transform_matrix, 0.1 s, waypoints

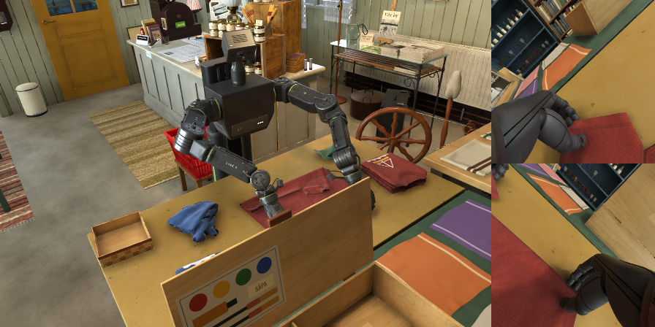R 655 -208 14, 0 0 -100, 100 4 0, 20, tips 13 20 105, 18 53 106, 3 54 106, -11 55 102, -23 56 92. L 725 87 13, 0 0 -100, -100 -4 0, 22, tips 13 -20 104, 17 -54 106, 3 -55 105, -11 -56 102, -23 -55 91. Base. Camera 1461 -759 888, -76 40 -52, 51 86 -8
right matrix: -0.041 0.999 -0.003 0.655 0.999 0.041 -0.003 -0.208 -0.003 -0.003 -1.000 0.014; gripper: 0.020; thumb: 0.013 0.020 0.105; index: 0.018 0.053 0.106; middle: 0.003 0.054 0.106; ring: -0.011 0.055 0.102; little: -0.023 0.056 0.092
left matrix: 0.042 -0.999 0.003 0.725 -0.999 -0.042 -0.001 0.087 0.001 -0.003 -1.000 0.013; gripper: 0.022; thumb: 0.013 -0.020 0.104; index: 0.017 -0.054 0.106; middle: 0.003 -0.055 0.105; ring: -0.011 -0.056 0.102; little: -0.023 -0.055 0.091
base: 0.000 0.000 0.000

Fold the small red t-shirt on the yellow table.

right matrix: -0.041 0.999 -0.002 0.652 0.999 0.041 -0.004 -0.208 -0.004 -0.002 -1.000 0.011; gripper: 0.008; thumb: 0.012 0.026 0.104; index: 0.018 0.046 0.105; middle: 0.003 0.048 0.105; ring: -0.011 0.049 0.102; little: -0.023 0.051 0.092
left matrix: 0.041 -0.999 0.017 0.723 -0.999 -0.041 0.002 0.086 -0.001 -0.017 -1.000 0.011; gripper: 0.014; thumb: 0.012 -0.023 0.104; index: 0.017 -0.048 0.105; middle: 0.003 -0.050 0.105; ring: -0.011 -0.050 0.102; little: -0.023 -0.050 0.091
